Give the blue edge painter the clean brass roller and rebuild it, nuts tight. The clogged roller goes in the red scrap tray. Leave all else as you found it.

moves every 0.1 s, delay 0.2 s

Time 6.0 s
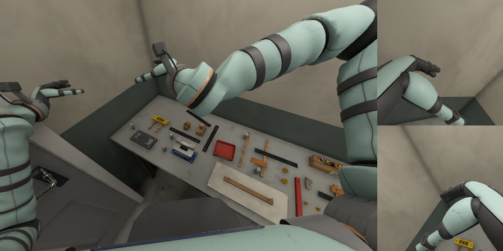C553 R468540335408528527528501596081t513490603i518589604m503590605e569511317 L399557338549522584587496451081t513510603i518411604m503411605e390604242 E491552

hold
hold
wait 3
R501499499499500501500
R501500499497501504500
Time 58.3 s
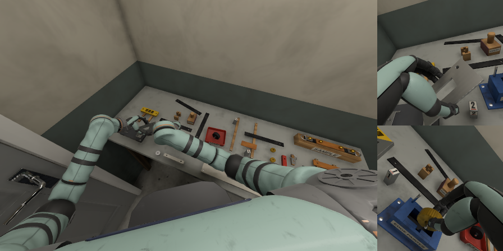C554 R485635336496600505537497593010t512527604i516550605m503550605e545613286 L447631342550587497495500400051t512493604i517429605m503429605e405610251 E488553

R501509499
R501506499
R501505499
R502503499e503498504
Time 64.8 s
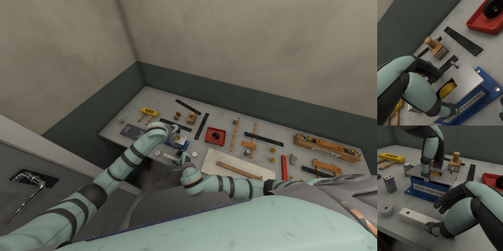C554 R486648309441577525540500592027t513519604i518559605m504559605e576620265 L485643336503600501462502408051t512493604i517430605m504429605e423613262 E488553

L500502499t503481498m499507499
hold
L500499498
hold
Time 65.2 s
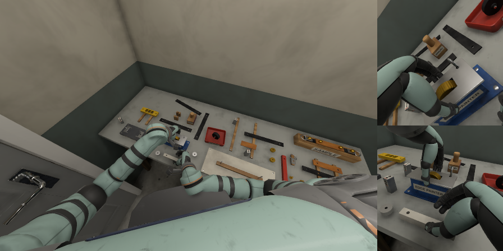C554 R486648309441577525540500592027t513519604i518559605m504559605e576620265 L485645336503600501462502408051t512493604i517430605m504429605e423613262 E488553

hold
R501506499501500500500e501502494
R502514499e501503489
R501515499
R500513499
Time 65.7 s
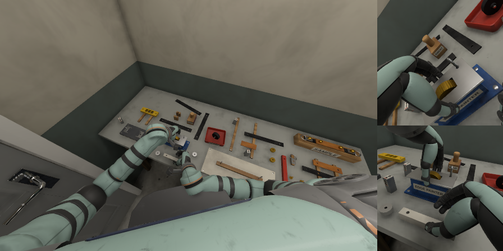C554 R486649309441577526540500592027t513519604i518559605m504559605e576620264 L485645336503600501462502408051t513493604i517429605m503429605e423613261 E488553

R500507499
R500501499
hold
R500499499
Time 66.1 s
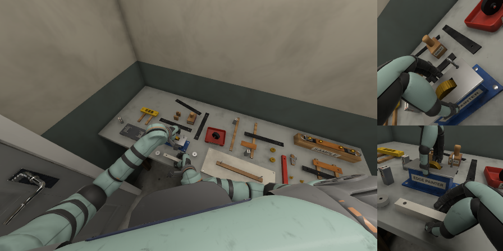C554 R487655309441577526540500592027t513519604i518559605m504559605e576621262 L485645336503600501462502408051t512493604i517429605m503429605e423613262 E488553

Rt500502500i500497500m500498500 Lt501486499i500509500m500506499
Rt500504500i500494500m500496500 L500499499t500495500i500503500m500502500
Rt500504500 Lt500501500i500499500m500499500
Rt500504500i500494500m500496500 Lt500501500i500499500m500499500
Rt500504500i500494499m500496500 Lt500502500i500498500m500498500
Ri500494499m500496500 Lt500502500i500498500m500498500
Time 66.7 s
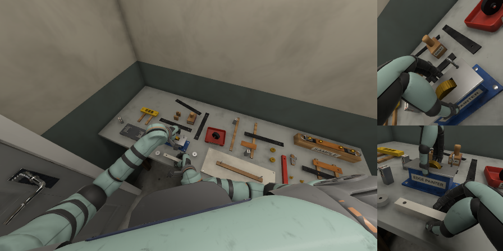C554 R487655309441577526540500592021t513522604i518555606m504556605e576621262 L485645336503600501462502408053t512494605i518428605m503428606e423613262 E488553

Rt500503500i500494500m500496500 L500497499t501506500i500494500m500494500
Rt500499500i499500500m500496500 L500491499
Ri500501500m500496500 L500483499
Rt500499500m500495500 L500477499500501500500
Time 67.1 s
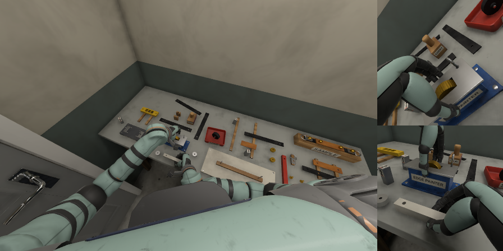C554 R487655309441577526540500592014t513524605i518550606m504552605e576621263 L485644336503600501462502408058t512496605i518425605m503425606e423613262 E488553

Rt500505499i500496499m499500500 L498474497499502499500
Rt501512497i500491498m500499499 L489476492497506496500
R500498499t501519495i499488496m500497498 L479482485495510494500
R500491499t502519494i499488496m500496498 L469490478495511493500
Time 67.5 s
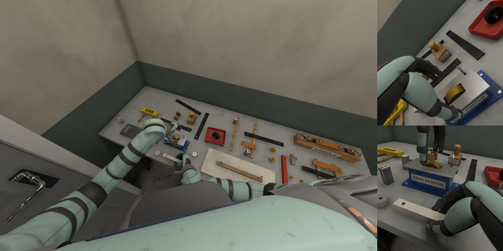C554 R487655309441577526540500592015t513523605i518550605m504549605e576621263 L484636335504600501460502408066t513500604i518422605m503421605e422612264 E488553

R499483499t501512496i499492497m500497498 L462497473495511493500
R499473499 L461505472495510494500
R500465501i500491497e497500500 L465514475495510494500e472496469
R501457504t502513497m500496499e495500502 L477526483496508495500
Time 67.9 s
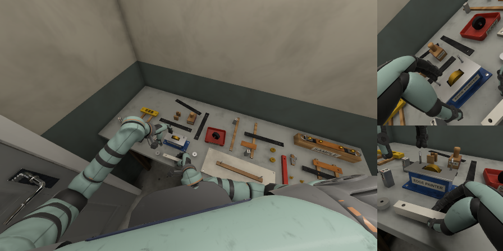C554 R487652309441577526540500592011t512526604i517549606m503550605e576621262 L472631327513599492447501415067t513501604i518422605m503421605e408610257 E488553

R502454509t502515496i499490496e491501503 L489533492497506497500
R504463522t502516495i499489495m500495498e492500512 L495528496498504498500
R506476537t502517494i499488495e496496523 L498519498499502499500
R506488544e501492529 L500509500
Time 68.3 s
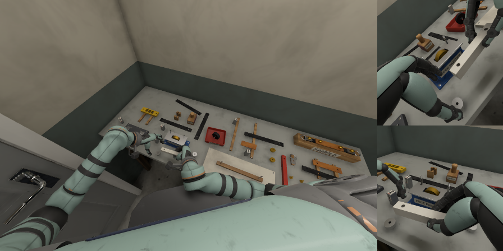C554 R487634312441577526540500592012t512525604i518549606m503550605e574621263 L462642320519597485437500423067t513501604i518422605m503421605e401610247 E488553

R506497546e505490530
R506501539e506490526 L501499499500500500500
R505501529
R504504515
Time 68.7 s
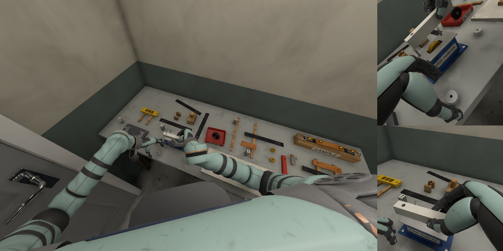C554 R490629330441577526540500592011t512526604i518549605m503550605e573618274 L461648319520597483435500424067t513501604i518422605m503421605e402611245 E488553

R502508504t502514495i499490496m501496498
Rt502512497i499491497m501497499
hold
R500499499
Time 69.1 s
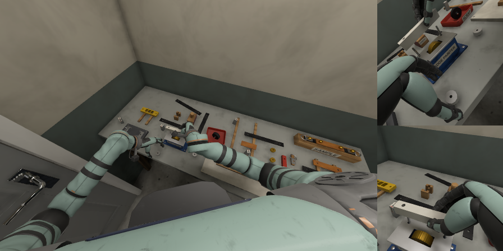C554 R491631338441577526540500592011t512526604i518549605m503550605e575616279 L461647319520597483435500424067t513501604i518422605m503421605e402611245 E488553

hold
hold
hold
R502501499501501503500 Lt500494500i500505500m501505500
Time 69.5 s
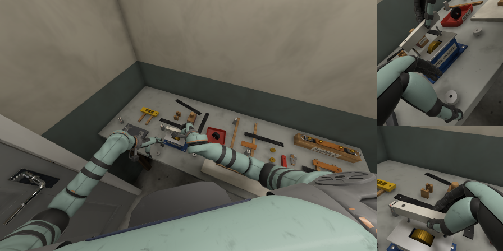C554 R491632338441577526540500592012t512525605i517549606m504550605e575616279 L461648319520597483435500424067t513501604i518422605m503421605e402611245 E488553

R502503500502502505500 Lt500489500i500511500m501511500
R502503500501501504500 Lt500488500i500511500m500512500
R502504500500501503500 Lt500488500i500511500m500512500
R501504499 Lt500499500i500501500m500501500
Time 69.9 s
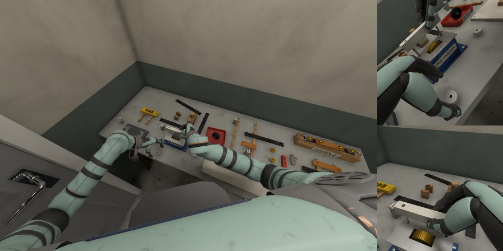C554 R491633338438573528542500591012t512525605i517549606m504550605e576616278 L461647319520597483435500424054t513494605i518428606m504428606e402611245 E488553

R500503499 Lt500494499i500504499m500502499
R500501499 Lt500498500i500504500m500504500
Lt500496500m500505500
Li500501500m500501500
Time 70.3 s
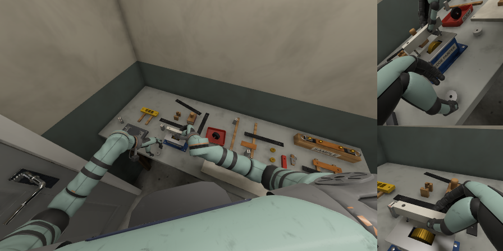C554 R491635338437572528542501591012t512525605i517549606m504550605e577616277 L461647319520597483435500424040t513487604i518435605m503434605e402611245 E488553

Lt500491499i500506499m500502499
R500499499 Lt500499500i500501500m500501500
R500501499 Lt500494499i500505499m500504499
R501503499 Lt500503500i500498500m500500501
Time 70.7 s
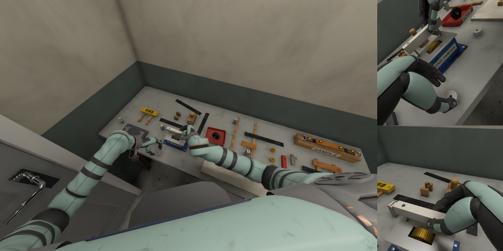C554 R491635338437572528542501591012t512525605i517549606m504550605e577616277 L461647319520597483435500424030t513481604i517440605m503438605e402611245 E488553

R501504499 Li500498500
R500504500e502498503
R500504500
R501504499
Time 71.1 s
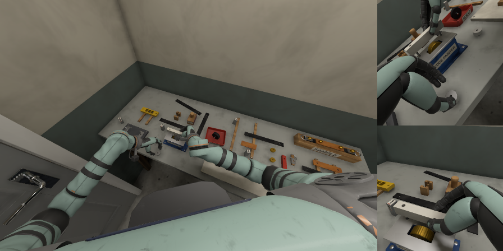C554 R491637338437572528542501591012t512525605i517549606m504550605e577616276 L461647319520597483435500424031t513482604i518439605m503438606e402611245 E488553

R501504499
R501504499
R500504499
R500503499
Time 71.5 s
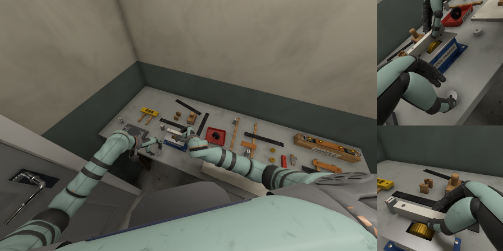C554 R491640338437572528542501591012t512525605i517549606m504550605e578616277 L461648319520597483435500424032t513483604i518438605m503438606e402611245 E488553

R501501499
hold
hold
hold
hold
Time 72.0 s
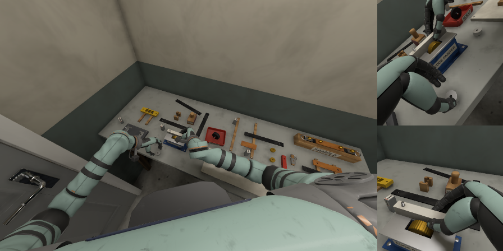C554 R491641339437572528542501591012t513525605i517549606m504550605e578616276 L461648319520597483435500424032t513483604i518438605m503438606e402611245 E488553

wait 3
R501500500t501506498i500495498m500499499
Rt500501500i500499500m500499500
Rt500499500i500501500m500501500
R500499499t500499500i500502500m500502500
Rt500498500i500503500m500503500
R500497499t500497500i500503500m500503500
R501490499t500492500i500510500m500509501
R502483498500499500500t500494500i500510500m500509501
R505481494500496497500t500496500m500507500e507496505
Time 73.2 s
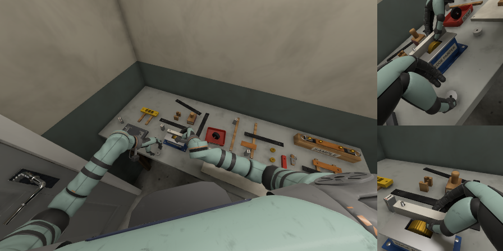C554 R491641338437572528542501591018t513522605i518552606m504553605e578616276 L461648319520597483435500424032t513483604i518438605m503438606e402611245 E488553

R509482489500493494500e513493507
R513488485500489491500
R515494482499487489500
R516496480499486489500
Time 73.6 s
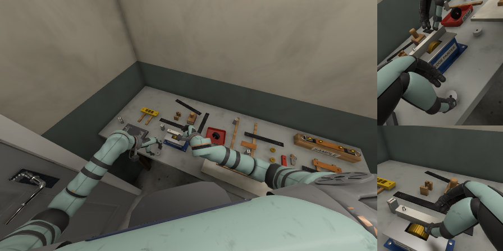C554 R494634336439575525537499593032t513517605i518562606m504561605e581614278 L461648319520597483435500424032t513483604i518438605m503438606e402611245 E488553

R516496480499486489500
R516496481499486488500e521485509
R516498481499486488500e520484510
R515504482498486489500e518485507
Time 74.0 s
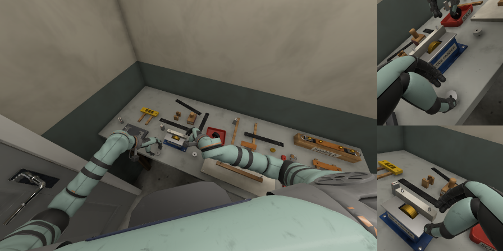C554 R501633327449585512516496599033t513516605i518562606m504561605e590610279 L461648319520597483435500424032t513483604i518438605m503438606e402611245 E488553

R512510484498487489500e514486506
R509521488499487489500 L500498499
R506530492499489490500
R503527496499492493500
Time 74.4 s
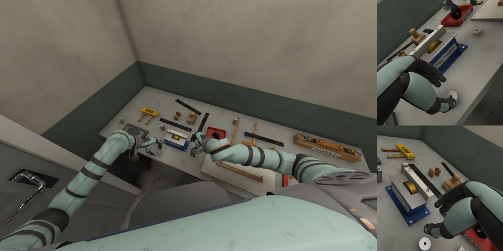C554 R507635319463593501495497600033t513516605i518562606m504561605e598603283 L461647319520597483435500424032t513483604i518438605m503438606e402611245 E488553

R501519498499495496500
R500509499
R500502499500499500500
hold
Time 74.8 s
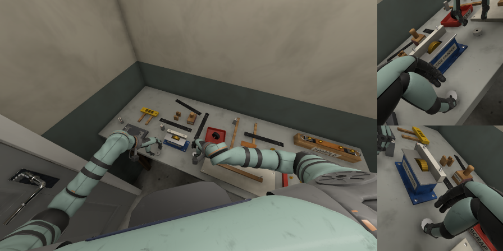C554 R509647317474596496482500598033t513516605i518562606m504561605e599602283 L461647319520597483435500424032t513483604i518438605m503438606e402611245 E488553

hold
R501503499 L500504500
R501508498 L500509500
R501511498 L500511500
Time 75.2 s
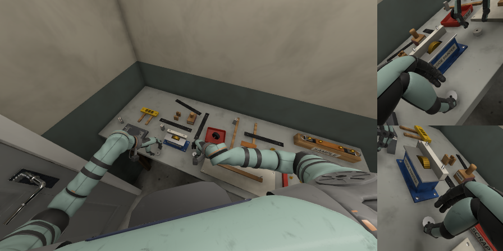C554 R509648317474596495481500598033t513516605i518562606m504561605e599602283 L461647319520597483435500424032t513483604i518438605m503438606e402611245 E488553

R500512499e498502500 L500512500
R500511500 L500511499
R500508500 L500509499
R501504499
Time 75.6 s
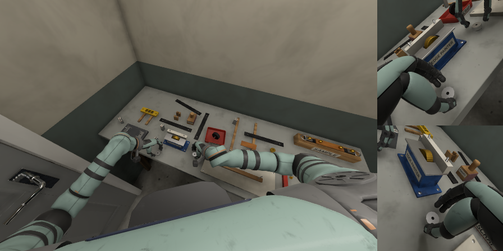C554 R510653317474596495481500598033t513516605i518562606m504561605e599603282 L461653319520597483435500424032t513483604i518438605m503438606e404612245 E488553

L500500499
hold
hold
R500498499t500507500i500494500m500495500 Lt500496500i500504500m500506499
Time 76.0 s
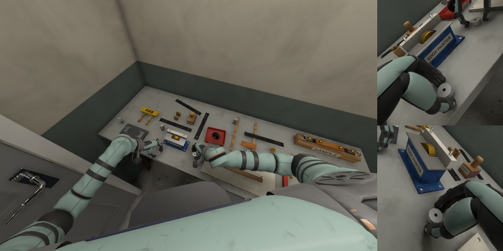C554 R510655317474596495481500598033t513516605i518562606m504561605e599603282 L461655319520597483435500424032t513483604i518438605m503438606e404613244 E488553

hold
Ri500493500
Rt500506500i500493500m500495500 Lt500497500i500504500m500505500
Rt500503500i500495500m500495500 Lt500497500i500504500m500504500
Rt500500499i500499499 Lm500504500
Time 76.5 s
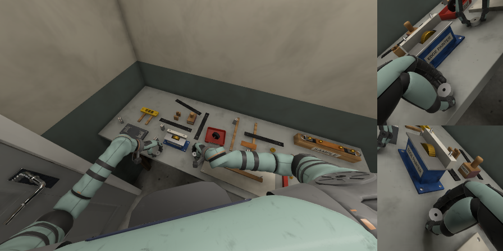C554 R510655317474596495481500598022t513522605i518557606m504557605e599603282 L461655319520597483435500424025t513480604i517442605m503443605e404613244 E488553

Rt500505499i500495499m500499500 Lt499502500i500504500m500499500
R500498500t501514496i500491497m500498499 L500497499i500504500m500499500
R500491499t502521494i499486496m500496498 L500491500t500499500i500499500m500501500
R500482499t502522493i499486495m500494497 L500484500t501492499i500501499m500503499
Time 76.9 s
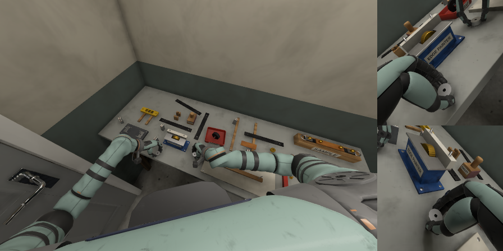C554 R510655317474596495481500598020t512521605i518554606m504554606e599603282 L461655319520597483435500424021t513479604i518445605m503446605e404613244 E488553

R500472500i499486495 L500476500t501489498i500503498m500504499
R498463501e500493511 L501468500i500505499
R495457505e495491517 L503460503t500491498i500506499m500504499
R491456511e489491522 L506457508t500490497i500507498m500505498
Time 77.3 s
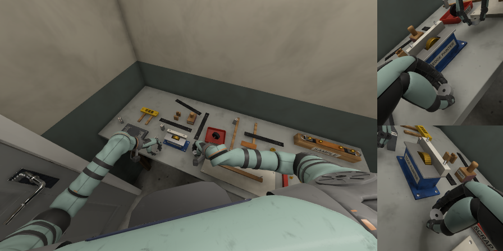C554 R510648317474596495481500598017t512524605i518553606m504554605e599602283 L461649319520597484435500424019t513478604i518446605m503447605e402611246 E488553

R482469523500500499500e479494526 L513465519t500488497i499508498m500506498
R474484533e471497528 L520478530t501487496i499508497
R474493534e472497524 L524489537t501485496i499509497m501507498
R479499529e477498517 L525496538t501484496i500510497
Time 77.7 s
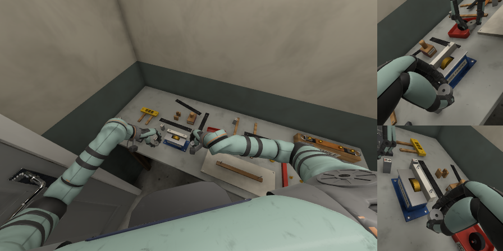C554 R505632323475597495481500598017t512524605i518553606m504554605e595598293 L464633324519597484435500424017t513477604i518447605m503447605e400606255 E488553

R488503516e487499508 L522498532500501500500t501482495i500511497m501508497
R496506505 L518500524
R499504499 L511503513
R500501498 L504506504i499510496
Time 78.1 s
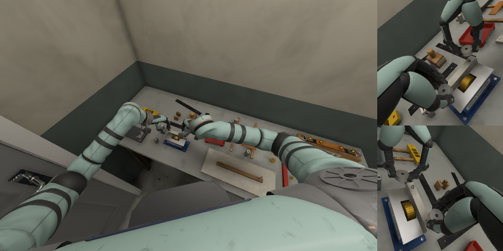C554 R496632335475597495481500598017t512524605i518553606m504554605e585597299 L474630339519596482434499425017t513477604i518448605m504447605e411602270 E488553

L500505500
hold
hold
hold
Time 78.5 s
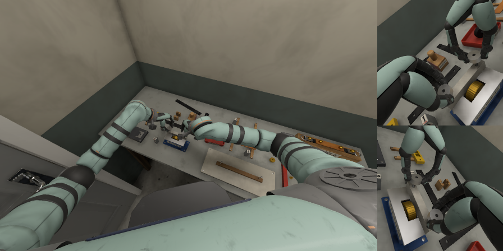C554 R496633336475597495481500598017t512524605i518553606m504554605e584598300 L477633344519597482434499425016t513477604i518448605m504447605e414602274 E488553

R500500499500500499500 L501499499503500502500
R499502499501500498500 L501499498505500504500
R499502498 L501500498504500504500
R499503498 L501502499503500503500
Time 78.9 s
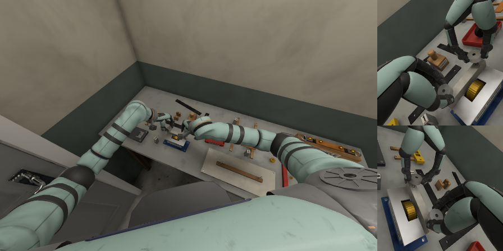C554 R496634336476597495481500598017t512524605i518553606m504554605e584598300 L477633344517597485434500425017t513477604i518448605m504447605e414603273 E488553

R499503499 L500504499
R500503499 L500505499
hold
Rt504520493
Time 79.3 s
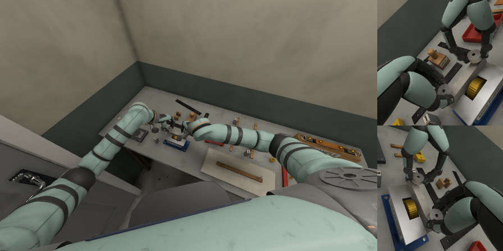C554 R496635336477597496481499598017t512524605i518553606m504554605e584599299 L477635344514598489434501425017t513477604i518448605m504447605e415603272 E488553

hold
hold
R501499500500507501500t501510497i499493498m500497499 L499499500497506497500t501491498i500505499m500504499
R501498499499514502500t499500500i500499500m500500501 L498499500494513494500t500499500i500500501m500501500
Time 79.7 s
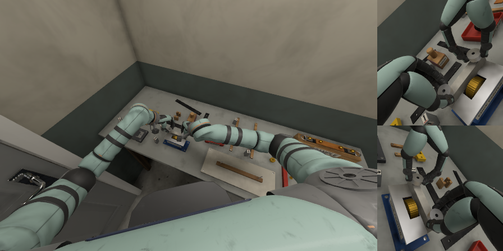C554 R496636336477597496481499598017t513524605i518553606m504554605e584599299 L477636344514598489434501425017t513477604i518448605m504448605e415604272 E488553

R501498499499516502500t499499500i500501500m500501500 L498498500495515496500t500501500i500499500m500499500
R501498499500516501500t499499500i500501500m500502500 L499499499498515499500t499502500i500499500m500498500
R500499498501516500500t500499500i500502500m500503500e484512492 L500499499500516500500t499502500i500499499m500498500
R501499498501514499500t500498500i500503500m500503500 L502498498500514500500t499503500i500498500m500497500
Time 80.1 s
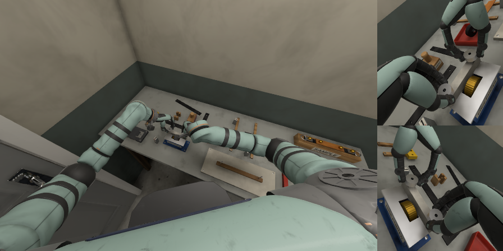C554 R496636336474597499497500600020t512522605i518554606m504555606e581603296 L477635344517597480424500435019t514478605i518446606m504447606e415601276 E488553

R510498501500505499500t501494500i500508499m500506500 L509498493500505500500t499505500i500494500m500492500
R514498504500495500500 L513498491500495500500m500493500
R494499507500491500500i500504500 L502499509500491500500t500502500
R472499506500490500500t500500499 L487499525500491500500
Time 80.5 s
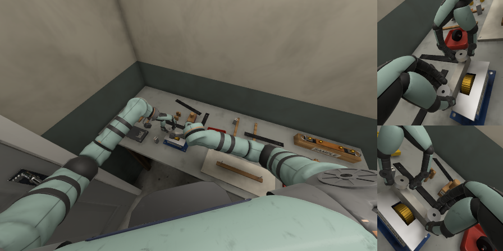C554 R499636336475597503513500599029t512518605i518559606m504559605e580606293 L479636342514597478414500448028t513482605i518442605m504441606e417599278 E488553

R475498491500490500500e487498509 L476499512500490500500e493501496
R493499476500491500500e506500498 L475499489500490500500t497495500i500499500
R518499480500491500500e529494495 L496499472501491500500t499498500
R534498495500490501500e543483498 L521498469501491500500
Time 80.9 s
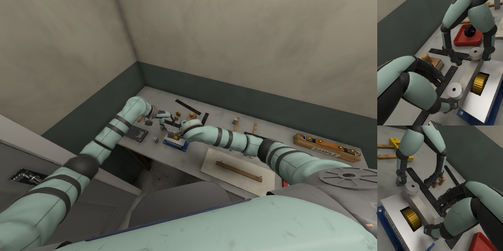C554 R491636336475597500500500600033t512516604i518562606m504562605e575604297 L474636348516596479422500438034t514485605i518439606m504438606e416598279 E488553

R527498514500491501500m499494499e530478508 L532499488500491501500i501508499
R507498524500492500500i498495499 L527498510499492501500i500508499m501507498
R482498516500495500500m500499500 L502498524500495500500i500502500
R465499500 L476500525m500501499
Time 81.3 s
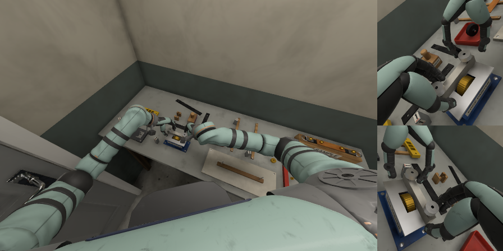C554 R501636334474597497486500599033t512517604i519563606m504563605e589598296 L479636339519597483432500427035t513483605i518437606m503435606e415604270 E488553

R475499482t502501501 L467500506
R495499473t505505501i500501500 L473499486t492493499m500500501
R520499483t502502500e523498490 L500498473
R536498500 L526497472t499499500
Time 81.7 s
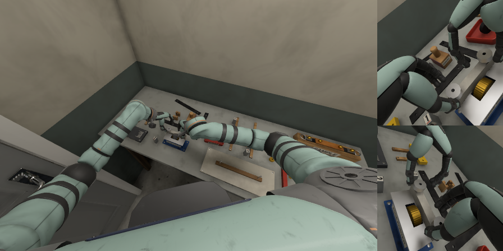C554 R491636336474597495481500598033t511515604i517561605m504561605e579600300 L473636347520597483435500424035t515486605i518439605m503438605e414601274 E488553

R528499516 L535498490i501506499
R507498524500500500500i500496500m499496499 L529499509t501500500i501511499
R481498514i500498500m500499500 L502498523i500503500m501503499
R464499498 L476499525i501500500
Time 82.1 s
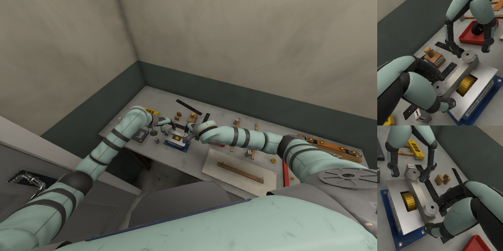C554 R501636334474597495481500598033t513517604i518563605m504563606e591597296 L480636339520597484436500424034t512483605i517436606m503436606e415604269 E489553

R474499482e481510500 L467500506i500499500e489498497
R494499474e502508491 L472499486t492493499e483506483
R520499483e523499489 L500499473e491510481
R536498500 L525497473t499499500e504510489
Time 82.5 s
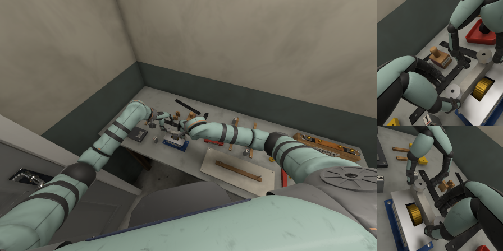C554 R491636336475597495481500598033t512516604i518562606m504562606e579599301 L473636348520597483435500424035t515486605i518439605m504439605e414601275 E488553

R528499516 L535498490i501506500
R508498523 L530499509i501511499
R481497514 L502498523i501503500
R464499498 L475499524
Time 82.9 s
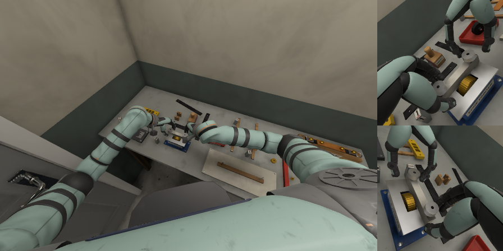C554 R501636334475597495481500598033t513517604i518563606m504562606e591597297 L480636339520597484435500424034t513483605i517436605m503436606e416605269 E489553

R473499482 L466499506i501499500
R494499474e501508491 L473499486t492494499
R521499484e524498490 L500499473
R537499500e534489493 L526497473
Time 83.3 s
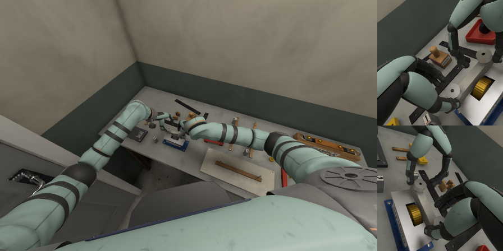C554 R491636336475597495481500598033t512516604i518562606m504562606e579600301 L473636348520597483435500424034t515486605i518439605m504438605e414602275 E488553

R528499516e520487502 L536498490i501507500
R507498523e498490511 L530499509i501511500
R481498514 L501498523i500503500
R464499498 L475499524
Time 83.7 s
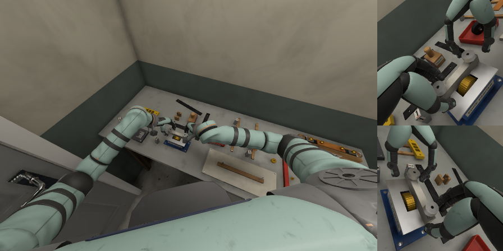C554 R501636336475597495481500598033t513517604i518562606m504562606e589596299 L481636340520597484435500424033t512483604i517437605m503437605e417604272 E488553

R473499482 L467499506t498499500i500499500
R494499474 L472499487t492493499
R521499484e524499490 L500499474
R537498497e535488493 L524497471t500499500
